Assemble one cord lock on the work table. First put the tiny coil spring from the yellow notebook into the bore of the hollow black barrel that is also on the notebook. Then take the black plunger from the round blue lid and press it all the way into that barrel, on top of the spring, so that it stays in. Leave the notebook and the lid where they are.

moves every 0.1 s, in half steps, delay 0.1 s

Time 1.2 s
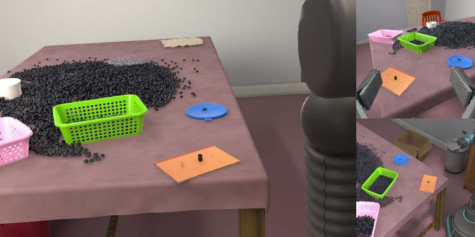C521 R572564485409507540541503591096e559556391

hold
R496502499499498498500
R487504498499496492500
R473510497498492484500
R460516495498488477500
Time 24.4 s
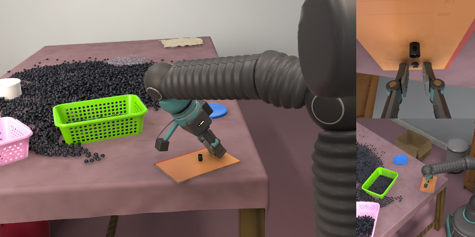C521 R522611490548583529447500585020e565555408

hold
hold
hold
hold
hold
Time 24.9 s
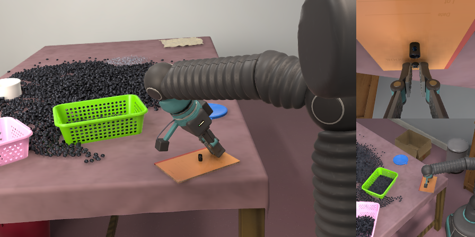C521 R522611490548583529447500585011e565555408

hold
R500500500500500500496
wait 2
R500496500
R500494500499500503500
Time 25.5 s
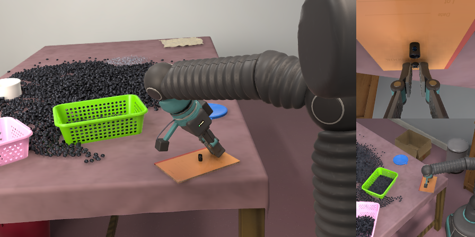C521 R522611490548583529447500585010e565555408

R500486500494500508500
R503482501491500516500
R503480501485502524500
R503480501483502529500
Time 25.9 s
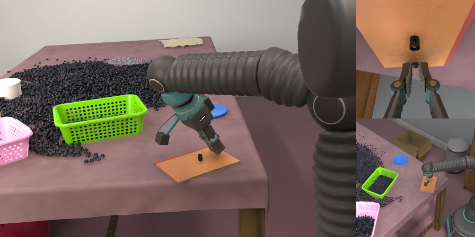C521 R522608490540588525447500585010e567555407

R501484502481500532500
R500488500482500534500
R500490500481500532500
R502492499481500532500
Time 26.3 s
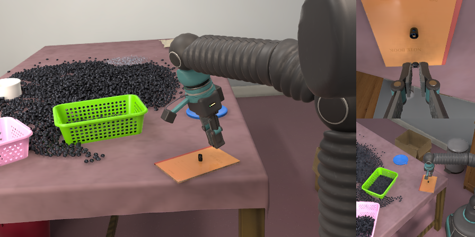C521 R522605490518598511448500585010e569555406

R502494499481502532500
R500494500480502533500
R500494500480500533500
R500496500481500532500
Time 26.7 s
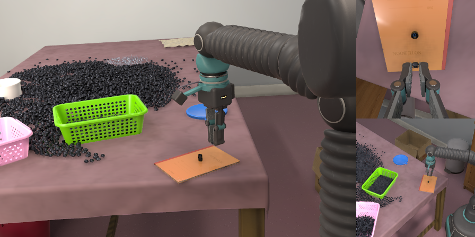C521 R522603490495600497449500586010e569555406

R500498500482502534500
R500502500481502532500
R500504500481500532500
R500508500480500533500
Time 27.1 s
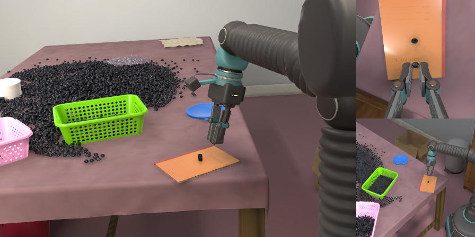C521 R522603490471594484449499586010e569555408

R500508500480500533500
R499508498481500532500
R499508498481502532500
R497510499480502533500
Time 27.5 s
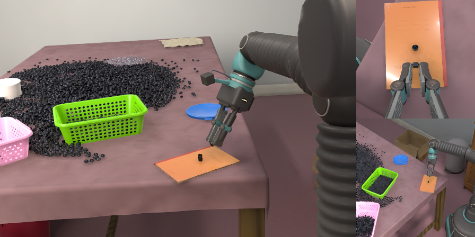C521 R522605490450581471450499586010e569555412

R497510499481500532500
R497508499485500529500
R497506499488500521500
R499506498492500513500
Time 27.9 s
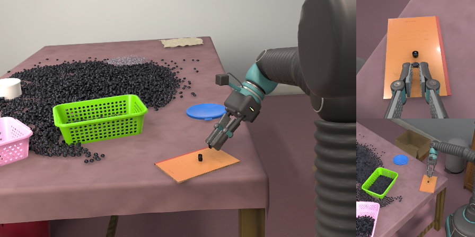C521 R521607489433564462450500587010e569556417

R499504498496500506500
R500502500497500503500
hold
hold
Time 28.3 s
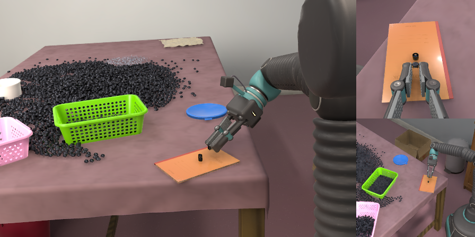C521 R521607489430559460450500587010e570556418

hold
R495500498
R490500495
R484500491
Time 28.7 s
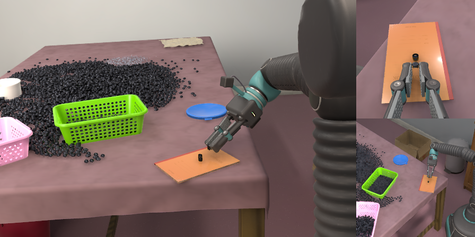C521 R520607489430559460450500587010e569556417

R481502488
R479502488
R482502491
R489502493
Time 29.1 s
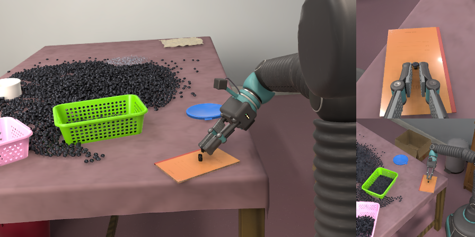C521 R516608486430559460450500587010e569556416

R495504498
R498504501
R500506500
R502506499
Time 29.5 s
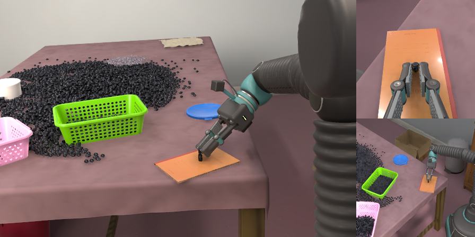C521 R515609486430559460450500587010e569556416

R500506500
R500506500
R500508500
R500512500
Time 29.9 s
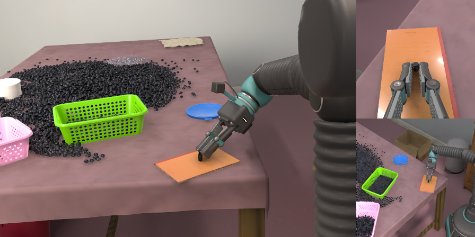C521 R516610486430559460450500587010e569556416

R500514500
R500510500
R500508500
hold
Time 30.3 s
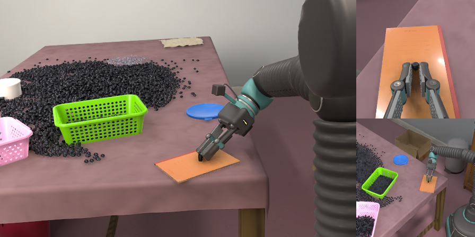C521 R516611486430559460450500587011e569556416

hold
R500502500
R500498500501500497511
hold
hold
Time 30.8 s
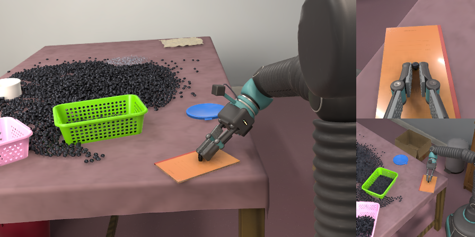C521 R516611486430559460450500587011e569556416

hold
hold
hold
R500496500502500495500
